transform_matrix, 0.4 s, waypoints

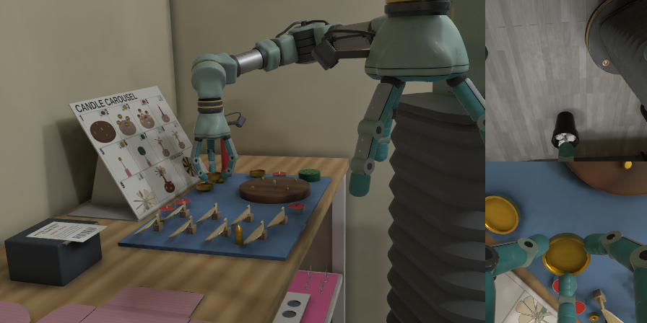R 491 -454 76, 0 0 -100, 0 100 0, 37, tips 0 -26 146, 23 13 146, -23 14 146. L 348 289 255, 0 0 -100, 0 -100 0, 142, tips 0 82 147, 71 -41 147, -71 -41 147. Base. Camera 590 781 389, -13 -96 -23, -99 15 -4
right matrix: -1.000 0.000 0.002 0.491 0.000 1.000 -0.004 -0.454 -0.002 -0.004 -1.000 0.076; gripper: 0.037; thumb: 0.000 -0.026 0.146; index: 0.023 0.013 0.146; middle: -0.023 0.014 0.146
left matrix: 1.000 0.000 -0.003 0.348 0.000 -1.000 -0.001 0.289 -0.003 0.001 -1.000 0.255; gripper: 0.142; thumb: 0.000 0.082 0.147; index: 0.071 -0.041 0.147; middle: -0.071 -0.041 0.147
base: 0.000 0.000 0.000

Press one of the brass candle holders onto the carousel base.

right matrix: -1.000 0.000 0.000 0.329 0.000 1.000 -0.002 -0.407 0.000 -0.002 -1.000 0.102; gripper: 0.024; thumb: 0.000 0.005 0.129; index: -0.015 -0.008 0.117; middle: 0.015 -0.009 0.117
left matrix: 1.000 0.000 -0.002 0.347 0.000 -1.000 -0.001 0.289 -0.002 0.001 -1.000 0.255
